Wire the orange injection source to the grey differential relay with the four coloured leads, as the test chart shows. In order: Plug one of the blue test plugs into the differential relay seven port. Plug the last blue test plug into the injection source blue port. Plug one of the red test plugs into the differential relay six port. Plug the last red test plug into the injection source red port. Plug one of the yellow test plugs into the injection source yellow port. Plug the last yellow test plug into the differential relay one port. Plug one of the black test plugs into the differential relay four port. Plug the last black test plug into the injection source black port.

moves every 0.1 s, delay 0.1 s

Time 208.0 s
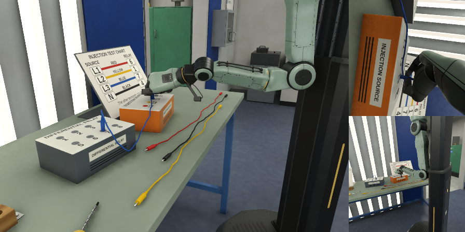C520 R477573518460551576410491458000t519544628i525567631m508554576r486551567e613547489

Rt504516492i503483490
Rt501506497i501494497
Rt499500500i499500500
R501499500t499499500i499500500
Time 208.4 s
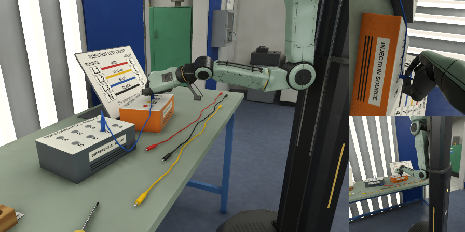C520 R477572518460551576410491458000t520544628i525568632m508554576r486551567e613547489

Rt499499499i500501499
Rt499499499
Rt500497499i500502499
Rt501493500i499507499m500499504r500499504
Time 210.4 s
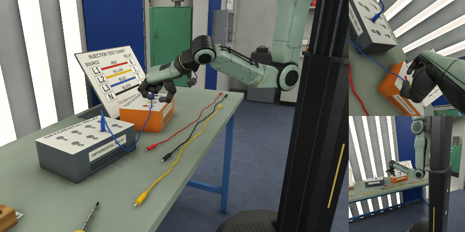C520 R485571476487593534404480521011t522535628i524578630m508553590r487548579e595548488

R503514463478521499500
R503516465479521500500
R503520467481519500500
R503525475486515499500
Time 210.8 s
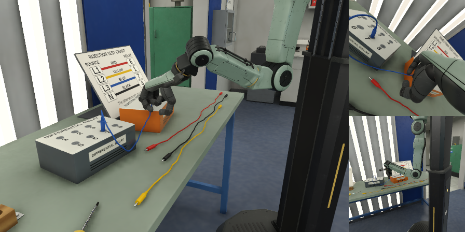C520 R486578458493600505417492555011t522535628i524578630m508553590r487548579e589547483

R502528483491510499500
R500525492495505500500
R500520498498501500500
R501511501
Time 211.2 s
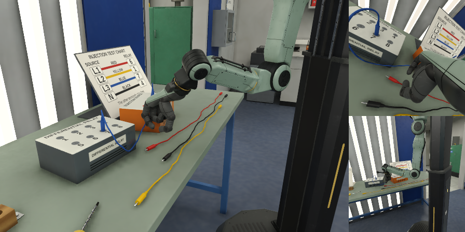C520 R487589451494600494425500566011t522535628i524578630m508553590r487548579e589547483

hold
hold
hold
hold
R497503497500499500500
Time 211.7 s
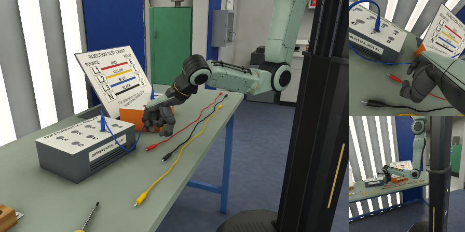C520 R487591452494600493424500565011t522535628i524578630m508553590r487548579e589547483

R494507493
R492511491500499500500
R492515491500498500500
R495516494
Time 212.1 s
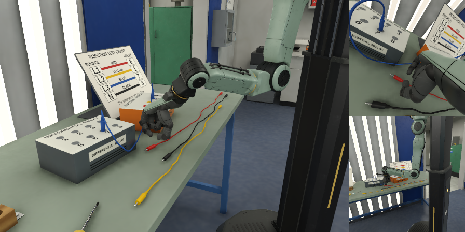C520 R484595449495600493423500564011t522535628i524578630m508553590r487548579e586547481

R498516498
R500514500
R500510500
R500505500
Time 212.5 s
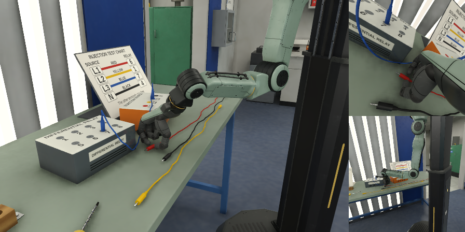C520 R483602448495600493423500563011t522535628i524578630m508553590r487548579e586547481

hold
Rt500502500i500498500m500500499r500500499
Rt501508497i501492497m500500496r500500497
Rt502516494i503486494r500500496
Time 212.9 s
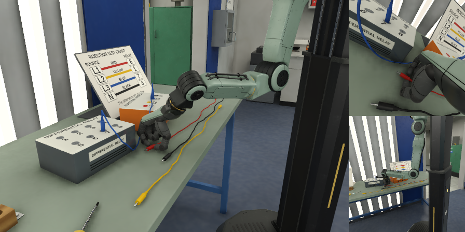C520 R483602448494600493423500563006t523538627i524575629m508553588r487548578e586547481

Rt502521491i503482491m500500496
Ri503485493m500500496r500500497
Rt502515493m500500496r500500497
Rt502516492i503483492m500500496r500500497
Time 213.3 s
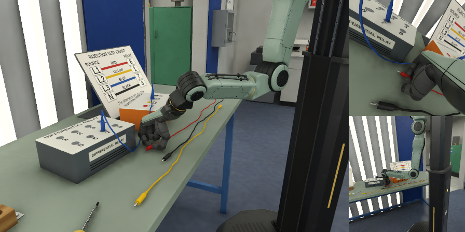C520 R483602448494600493423500563000t523546626i527570628m508553582r487548574e586547481

Rt502517491i502482491m500500496r500501497
Rt502518490i501481490r500501497
R500502500m500500497r500501497
hold
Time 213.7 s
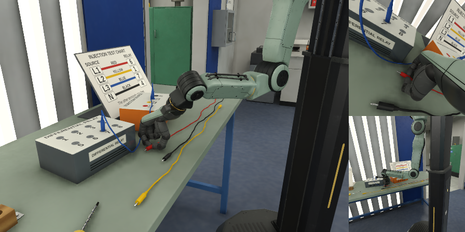C520 R483602447494600493423500563000t523546626i525569629m508553578r487549570e586547481

Rt503519490i504480489m500501498r500501498
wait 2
Rt503520489i504480488m500500499r500501499
hold
R500497500
R500485500
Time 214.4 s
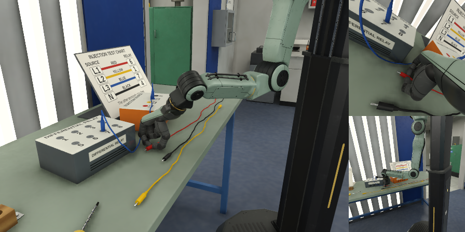C520 R483602448494600493423500563000t523546627i525569630m508554576r487551567e586547481

R499471501501500500500
R499463503503499500500
R496456501509496500500
R490450498515492499500
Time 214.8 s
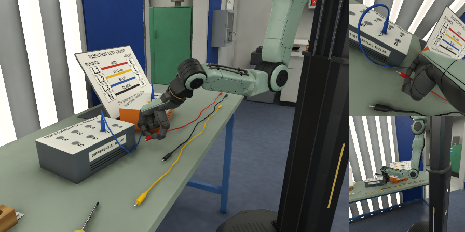C520 R483588449494600497422497562000t523546627i525569630m508554576r487551567e584546479

R481449491520488498500
R473453482523484498500
R469457476524482498500
R467462474524481498500
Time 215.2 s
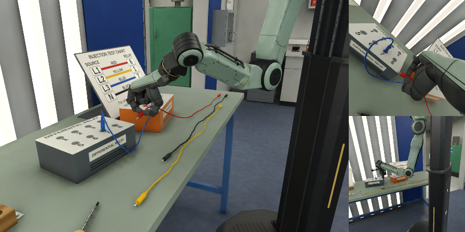C520 R474567444493596526411482541000t523546627i525569630m508554575r487551567e571542468

R467468473523481498500
R468473473523482498500
R468479473524482498500
R468486475524482498500
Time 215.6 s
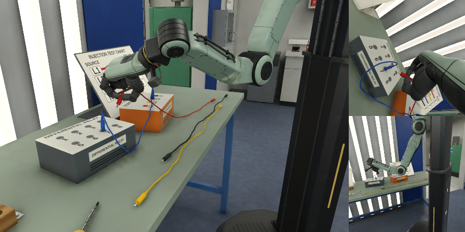C520 R459552433485581557403477507000t523546627i525569630m508554575r487551567e560534455

R470494478524483497500
R471502483524483497500
R473512488523485497500
R478522494520488498500
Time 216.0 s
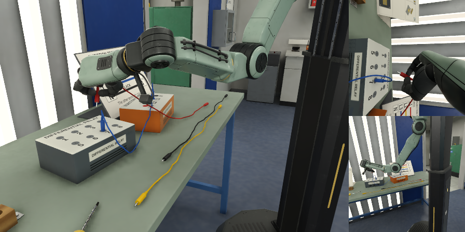C520 R445549425471556578404485475000t523546627i525569630m508554575r487551567e553527448

R485528498515491499500
R492531500508495499500
R497528501503497499500
R500523501500499500500
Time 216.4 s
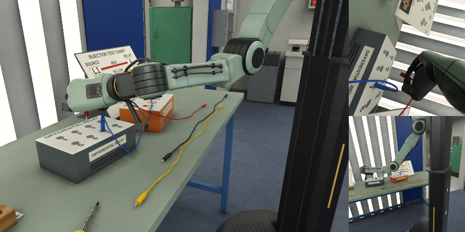C520 R439560424464540584407494463000t523546627i525569630m508554575r487551567e551525446

R501516501
hold
hold
R500501501499499500500
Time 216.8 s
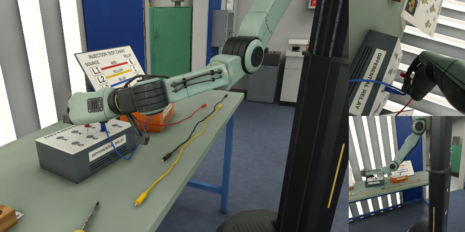C520 R439565424464540584407494463000t522546627i525569630m508554575r487551567e550525446

hold
hold
hold
R501503502
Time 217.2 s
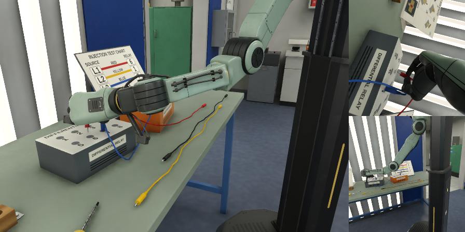C520 R439566424463541584408494462000t522546627i525569630m508554575r487551567e551525446

R502506504
R501508504
R500508502
R500507500
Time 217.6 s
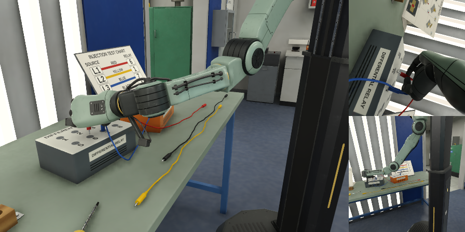C520 R439569426463541584408494462000t522546627i525569630m508554575r487551567e551526447

R500505499500500499500
R501504499
R501503498
R502503497
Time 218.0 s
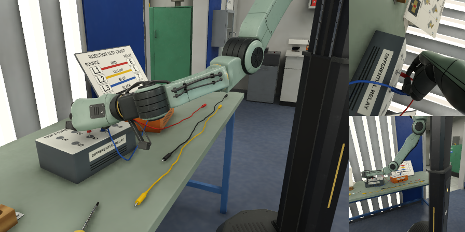C520 R440570425464541584407494463000t522546627i525569630m508554575r487551567e551525446

R502503496500500500500
R503504495498500499500
R503504494496500498500
R504504494494500497500
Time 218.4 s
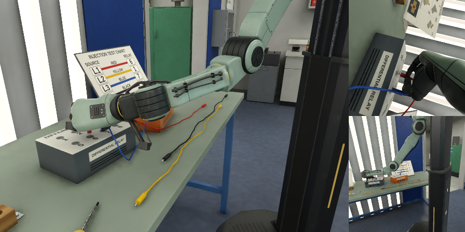C520 R440570424464544583407494463000t521546628i524569630m508554575r487551567e551525446

R504504494494499497500
R502504496495499498500t505521487i505479487
R501504498496500498500
R501503499
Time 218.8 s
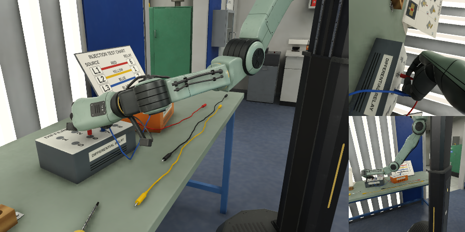C520 R441571422466551579407494463000t521546628i524570631m508554575r487551567e551526447

R501503500
hold
hold
hold
hold
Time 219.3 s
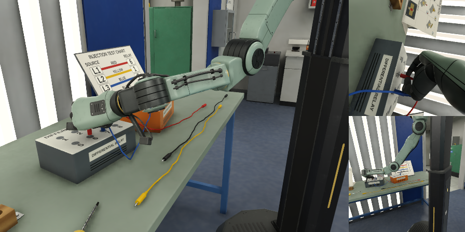C520 R441571423466551579407494463000t521546628i524570631m508554575r487551567e552526447

R501503497
R502503496
R502505497
R502507498
R502508499
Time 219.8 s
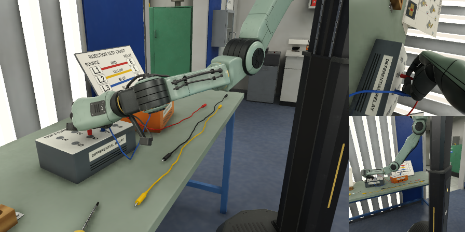C520 R441572422466551579407494463000t521546628i524570631m508554575r487551567e551526447

R502510499
R502512499
R502513500
R501511500
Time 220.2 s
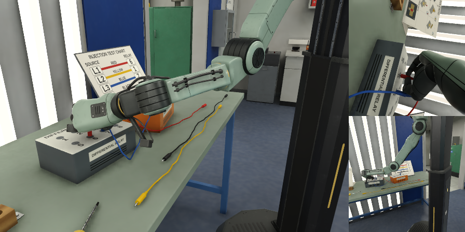C520 R441573422465551578407494463000t520546628i524570631m508554575r487551567e551525446

R502511500
R502512500
R501513500
hold
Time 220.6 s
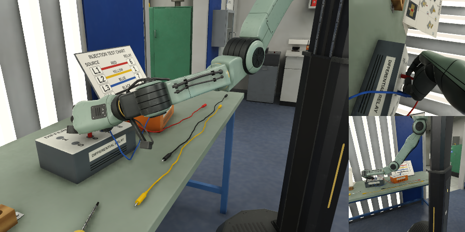C520 R441574422465552578407493463000t519546627i524570631m508554575r487551567e551525446

hold
R502508501
R502504501
R501500501
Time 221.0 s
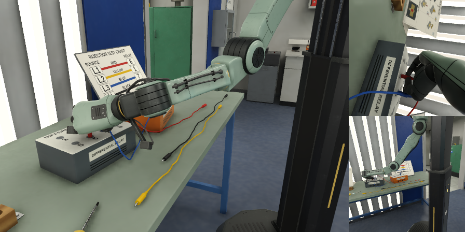C520 R441574422465552578407493463000t519547627i524570631m508554575r487551567e551526447

R502497501
R502496501
R501496500t505521488i505478486
R501497499t503514492i503484490m500499503r500499503
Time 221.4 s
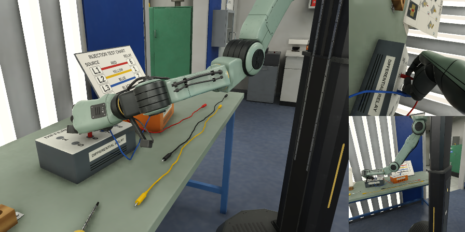C520 R441573422466552579407495463000t521546628i524570631m508554575r487551567e552526447

Rt502500497i501497496m500499507r500499506
R502500500t501490500i498505498m500499512r500500509
Rt499488501i493507499m500500511r500499507
Rt500489502i497508501r500499506
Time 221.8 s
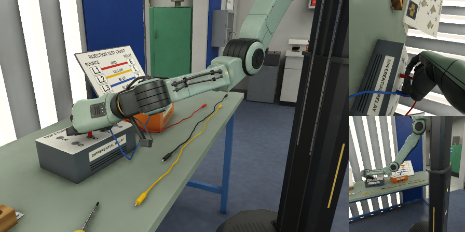C520 R442573422466552579407494463002t523541627i526573630m508552585r487550575e552526447

Rt500496501i498504501r500498504
Ri499500500
Rt500501500
hold
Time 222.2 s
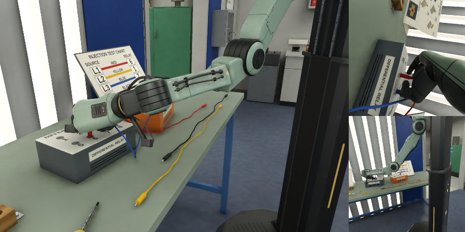C520 R442573422466552579407495463011t522535629i523578631m508553590r487548580e552526447

R501498498
R503492492
R507486485
R515481481499501499500
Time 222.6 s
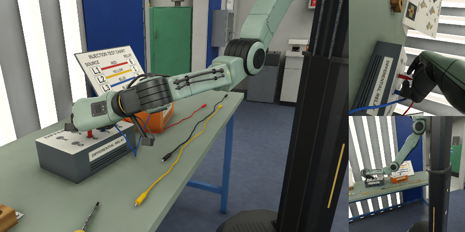C520 R443569419466552578407494463011t522535629i523577631m508553590r487548580e553526446

R523480482498502498500
R530487496496503496500
R534496512494504493500
R534501527493506492500
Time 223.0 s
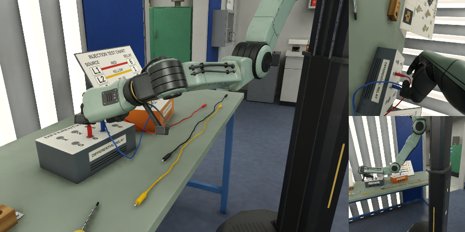C520 R456564417472559576406498467011t522535629i523577631m508553590r487548580e559531448

R533503536492507492500
R531505544491508491500
R530506551490509491500
R527506556489509492500
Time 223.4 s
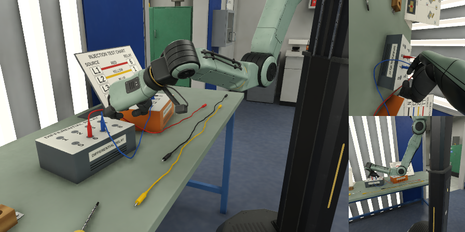C520 R471566435488572568403506476011t522535629i523577631m508553590r487548580e568539462

R524505560489509492500
R523504562489510493500
R523503562489511494500
R523503562489510495500
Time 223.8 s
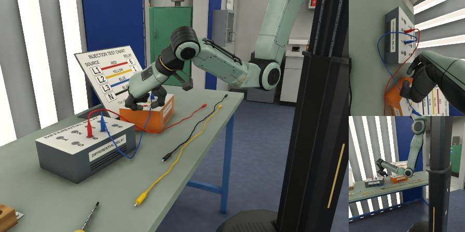C520 R481568461504584555402513488011t522535629i523577631m508553590r487548580e578545477

R523503562489510496500
R524502559490510497500
R523501556491509498500
R523501553492509498500
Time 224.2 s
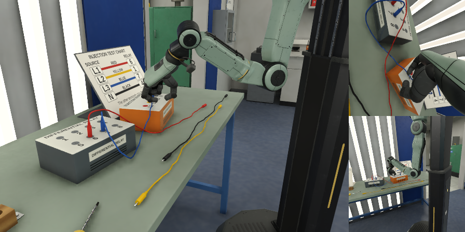C520 R492570486515591538401516499011t522535629i523577631m508553590r487548580e589547487

R523501550493509499500
R524502548493509500500
R524502547494509501500
R524502545495509502500
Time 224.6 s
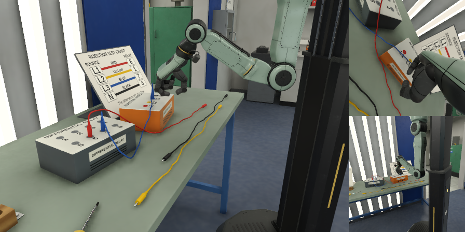C520 R502570508519595524402517510011t522535629i523577631m508553590r487548580e598548489

R524502543496509502500
R525503542496509502500
R524504541497508503500
R525505540497508503500
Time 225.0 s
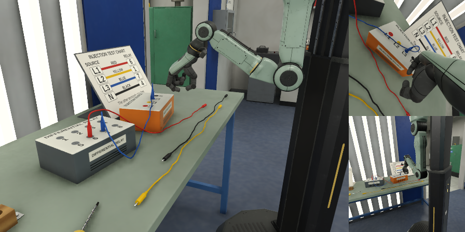C520 R513572526517597514403514522011t522535629i523577631m508553590r487548580e605548487

R526506539498509503500
R526507539498510504500
R526508539498510504500
R527510539499510504500
